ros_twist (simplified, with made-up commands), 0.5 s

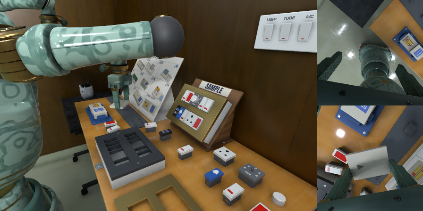R 410 -229 96, 0 0 -100, 96 27 0, 75. L 400 153 278, 0 0 -100, 0 -100 0, 110. Base. Camera -83 -686 350, 80 46 -38, 50 -87 0

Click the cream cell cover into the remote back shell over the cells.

right_twist: {linear: {x: 0.024, y: 0.172, z: -0.015}, angular: {x: 0.00, y: 0.01, z: 0.71}}
right_gripper: {position: 0.067}
left_twist: {linear: {x: 0.000, y: 0.000, z: 0.000}, angular: {x: 0.00, y: 0.00, z: 0.00}}
left_gripper: {position: 0.110}
cmd_vel: {linear: {x: 0.000, y: 0.000}, angular: {z: 0.000}}
